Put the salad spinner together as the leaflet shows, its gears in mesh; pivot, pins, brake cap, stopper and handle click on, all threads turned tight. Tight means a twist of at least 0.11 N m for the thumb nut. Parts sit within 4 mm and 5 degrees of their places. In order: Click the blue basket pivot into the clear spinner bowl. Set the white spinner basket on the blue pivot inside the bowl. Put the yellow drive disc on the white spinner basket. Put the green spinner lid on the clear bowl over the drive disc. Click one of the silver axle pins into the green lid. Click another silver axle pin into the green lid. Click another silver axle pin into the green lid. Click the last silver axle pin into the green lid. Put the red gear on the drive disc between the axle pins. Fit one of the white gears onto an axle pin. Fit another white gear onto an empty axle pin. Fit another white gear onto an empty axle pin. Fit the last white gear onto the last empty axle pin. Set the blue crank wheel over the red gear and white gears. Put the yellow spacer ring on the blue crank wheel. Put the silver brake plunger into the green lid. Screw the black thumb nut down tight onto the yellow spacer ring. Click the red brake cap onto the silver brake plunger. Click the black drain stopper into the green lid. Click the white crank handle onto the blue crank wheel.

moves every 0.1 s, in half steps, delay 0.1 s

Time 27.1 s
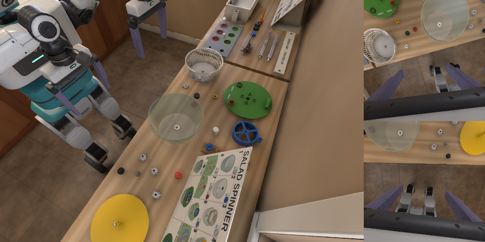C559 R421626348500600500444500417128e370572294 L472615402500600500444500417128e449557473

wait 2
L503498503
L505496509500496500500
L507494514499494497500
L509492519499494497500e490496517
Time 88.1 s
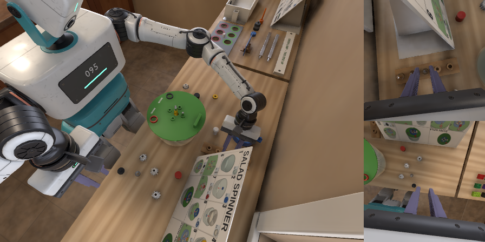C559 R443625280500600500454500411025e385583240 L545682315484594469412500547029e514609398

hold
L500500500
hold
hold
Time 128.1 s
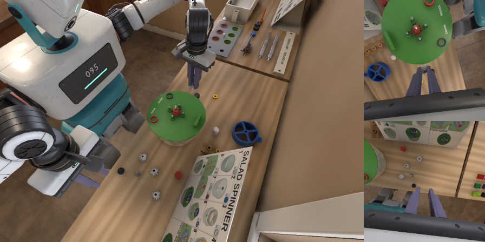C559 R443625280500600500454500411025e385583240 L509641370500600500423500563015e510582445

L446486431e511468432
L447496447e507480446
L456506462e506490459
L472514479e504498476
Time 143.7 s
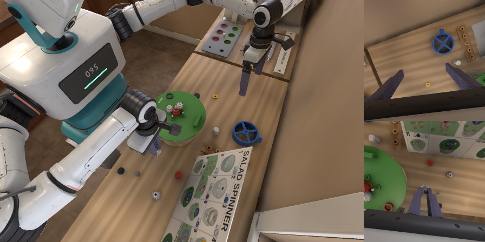C559 R476649311500600500453500412016e425589254 L568640375511599492438500421128e512582438

R546448572500504500500
R549460575
R552466579501502498500
R552472579501502498500
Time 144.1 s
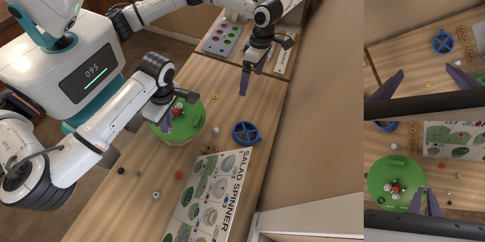C559 R488638330500600500451500413016e440581273 L568640375511599492438500421128e512582438

R548484577501502498500
R545496571501502498500
R537514554
R525528536501502498500
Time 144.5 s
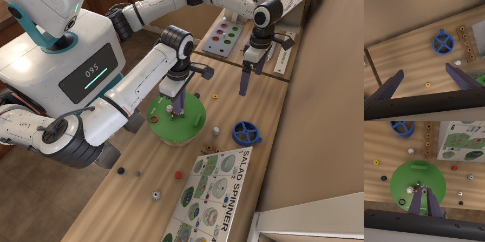C559 R497636344499600500450499413016e447579286 L568640375511599492438500421128e512582438

R514532517e506508511
R505526504501500498500
R500514500
hold
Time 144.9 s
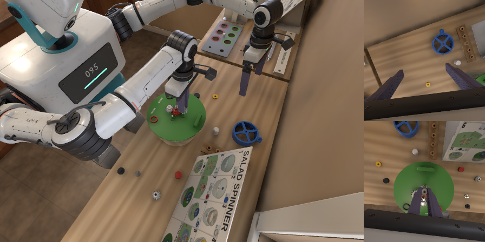C559 R499642347500600500449500414016e450581291 L568640375511599492438500421128e512582438

hold
hold
R500508500500498500500
R502516501
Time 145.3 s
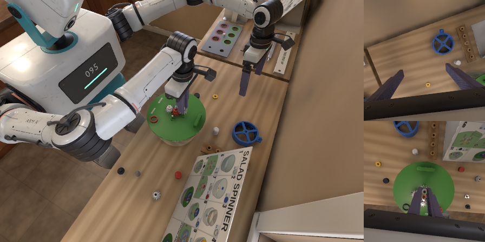C559 R499643347500600500450500413016e450582291 L568640375511599492438500421128e512582438

R502518501500498500500
R500518500
R500518500
R500520500
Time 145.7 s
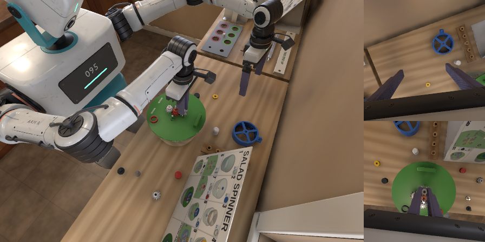C559 R499646347500600500451500413016e450584291 L568640375511599492438500421128e512582438

hold
hold
hold
hold
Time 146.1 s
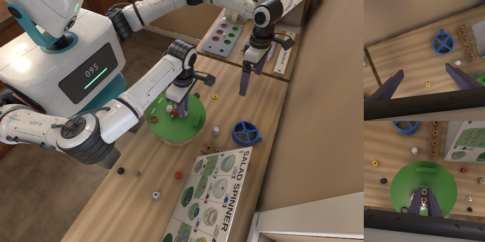C559 R499648348500600500451500413016e450585290 L568640375511599492438500421128e512582438

R500508500
R500514500500500500510
R500510500
R500504500
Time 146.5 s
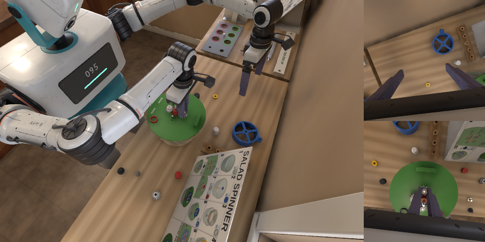C559 R499650347500600500451500413016e450585290 L568640375511599492438500421128e512582438

hold
hold
hold
R500496500
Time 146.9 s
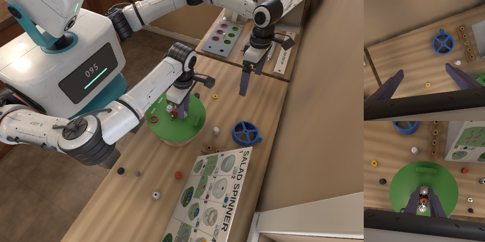C559 R499650347500600500451500413026e451586290 L568640375511599492438500421128e512582438

R499482497
R497466492500500500514
R489464471500502500500
R481472450500504500500
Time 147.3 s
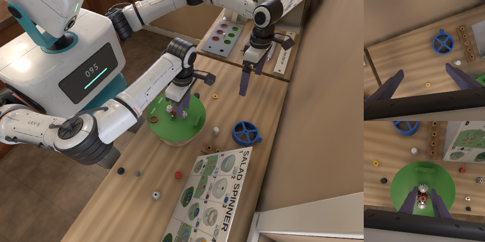C559 R499645346500600500451500413040e450584290 L568640375511599492438500421128e512582438

R473486428500506500500
R466496414500508500500
R463506408499508502500
R463512406499508502500
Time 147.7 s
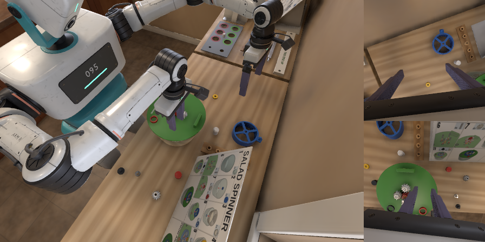C559 R491643327501600500446501416040e440583271 L568640375511599492438500421128e512582438

R465516407499510502500
R464520409499512502500
R464524409499512502500
R464528409499510502500e437512445
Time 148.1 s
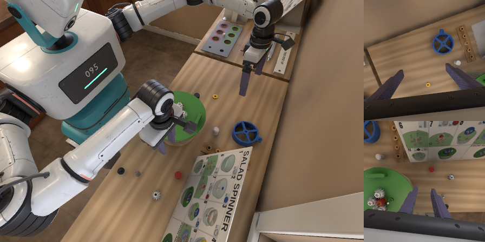C559 R483647306501600500439500421040e427586256 L568640375511599492438500421128e512582438

R465536412499510502500
R469542418500510500500
R471552428500508500500
R474560436499508502500
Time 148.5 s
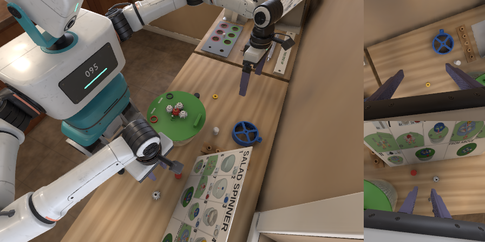C559 R477655289501600501434501425040e416590248 L568640375511599492438500421128e512582438

R479568449499508502500
R486572463500506500500
R491568476
R495556487
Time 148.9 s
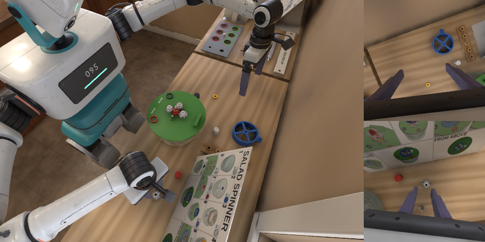C559 R473670279500600501430500428040e407598243 L568640375511599492438500421128e512582438

R498542495
R501528498
R500514500
hold
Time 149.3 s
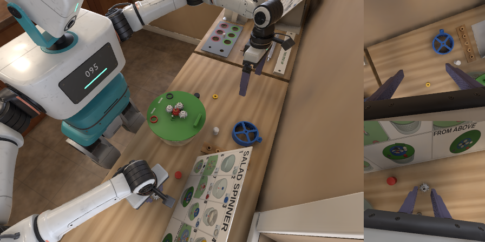C559 R472679278500600500430500428040e407602242 L568640375511599492438500421128e512582438

hold
R500512500
R500526500498500499500
R499528502
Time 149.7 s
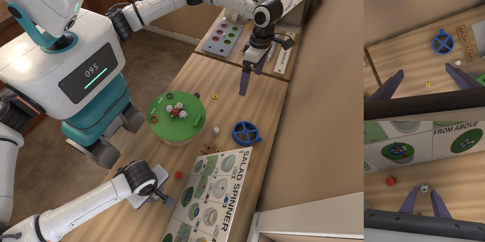C559 R472682278500600500430500428040e407604242 L568640375511599492438500421128e512582438

R499520502
R500510500
hold
hold
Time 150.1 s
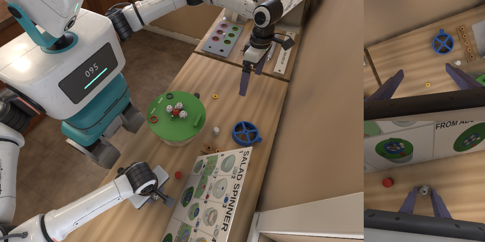C559 R472684278500600500430500428040e407605242 L568640375511599492438500421128e512582438

R500500500500500500460
hold
hold
hold
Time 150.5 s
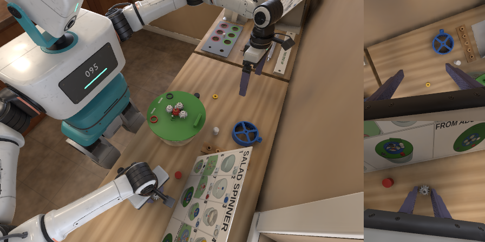C559 R472684278500600500430500428040e407605242 L568640375511599492438500421128e512582438

hold
hold
hold
hold
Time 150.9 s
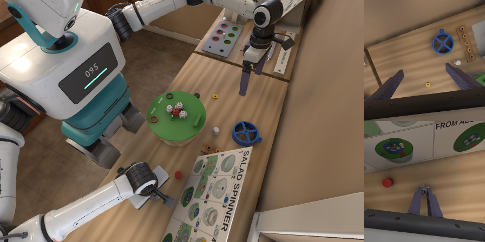C559 R472684278500600500430500428016e407605242 L568640375511599492438500421128e512582438

R500480500
R501458503500502500500e501476498
R503436512500508500500e504466502
R505420522500516500500e511464505
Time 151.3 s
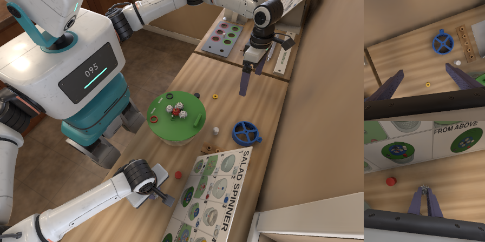C559 R472678279501600500429500430016e407602242 L568640375511599492438500421128e512581438

R510416535499526502500e525458513
R513420550501536503500
R517428565502544501500
R521434575500550500500
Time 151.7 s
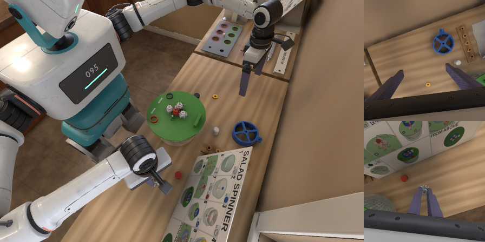C559 R475658290500600500412500452016e414592246 L568640375511599492438500421128e512582438

R522446582500554500500
R524454588500556500500
R524460592500558500500
R525464595501558498500
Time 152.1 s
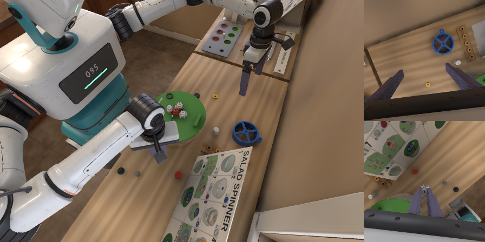C559 R480647309499600499400499493016e428584257 L568640375511599492438500421128e512582438

R525468595501556498500
R525470595501552498500e548464568
R524476592501546498500
R522480587500540500500
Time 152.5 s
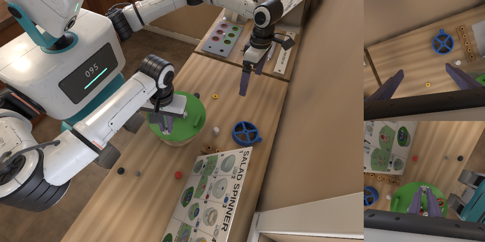C559 R485641328499600499404500528016e436578269 L568640375511599492438500421128e512582438

R519490574500532500500
R515502559501522498500
R509514533503512499500
R505518513
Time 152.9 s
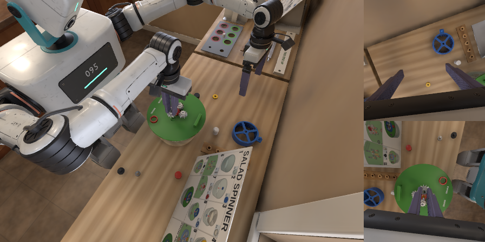C559 R489640344499600499413500548016e445575284 L568640375511599492438500421128e512582438

R501512503
R500504500
hold
R500500500
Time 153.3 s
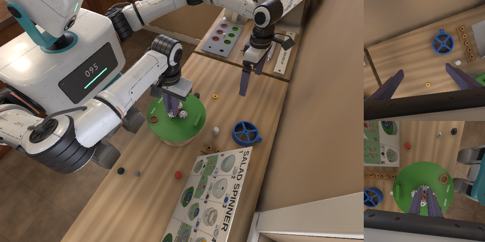C559 R489642344499600500413499549016e445576284 L568640375511599492438500421128e512582438

R500502500
R500508500
R498516499
R498518499499500497500
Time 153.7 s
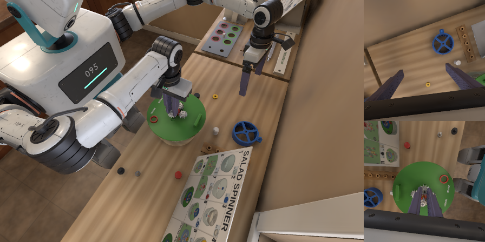C559 R489644344499600500413499549016e445577283 L568640375511599492438500421128e512582438

R500518500
R500516500500500500500
R500514500
R500510500
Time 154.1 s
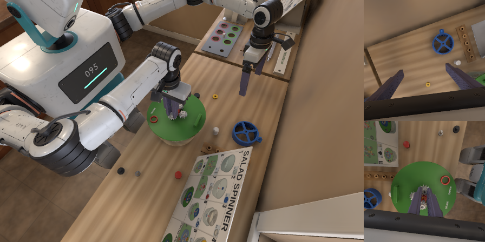C559 R489647344500600499413500549016e445578283 L568640375511599492438500421128e512582438

hold
hold
hold
R500506500
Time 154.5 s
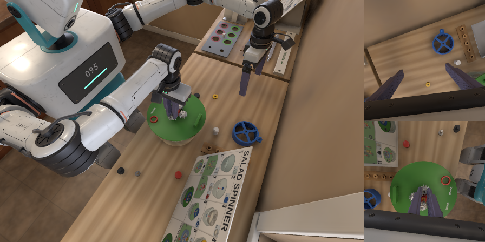C559 R489648344500600500413500549016e446579283 L568640375511599492438500421128e512582438

R500512500500500500510
R500510500
hold
hold
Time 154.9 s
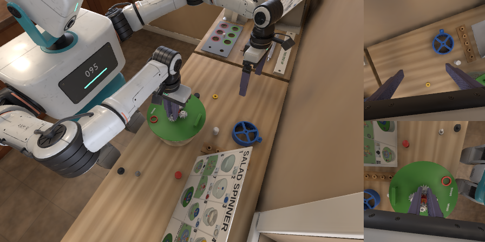C559 R489650344500600500413500549026e446580283 L568640375511599492438500421128e512582438

R500498500 L501502498
R497486497 L501510483
R493474490500500500514 L501522465
R485472471 L501536445
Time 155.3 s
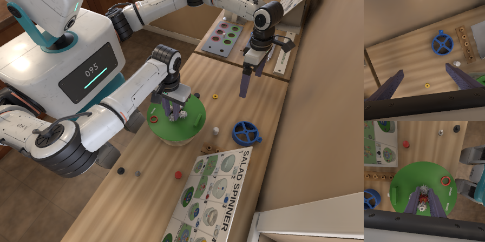C559 R488647343500600499413500549040e445578282 L568643371511599492438500421128e513582435

R471474452 L504548429
R461478432 L504554418
R453482419 L503556416
R449484415e436492427 L503556420
